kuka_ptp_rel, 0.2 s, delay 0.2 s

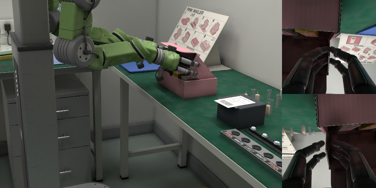R joints -29 -32 11 108 -48 -38 -14, 479 -107 876, 94 0 -33, 2 100 3, 18, tips 19 -18 146, 18 16 146, -18 16 146, -18 -17 146. L joints -35 -41 30 96 -54 -45 -2, 476 98 876, 94 4 -33, -6 100 -3, 0, tips 19 7 146, 18 -7 146, -18 -7 147, -18 6 147. Torso joints 737. Base. Camera -285 -1436 1281, 36 88 -32, 93 -37 2

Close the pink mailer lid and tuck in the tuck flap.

R: PTP_REL {A1 3.96, A2 -6.35, A3 1.07, A4 4.58, A5 4.52, A6 3.14, A7 -4.79}
R: GRIP(28.0)
R: SET_thumb({thumb_x 0.0, thumb_y -4.8, thumb_z 0.0})
R: SET_index({index_x 0.0, index_y 6.3, index_z 0.2})
R: SET_middle({middle_x 0.0, middle_y 5.8, middle_z 0.0})
R: SET_ring({ring_x 0.0, ring_y -5.1, ring_z 0.0})
L: PTP_REL {A1 0.11, A2 0.01, A3 0.00, A4 -0.03, A5 0.02, A6 0.12, A7 -0.08}
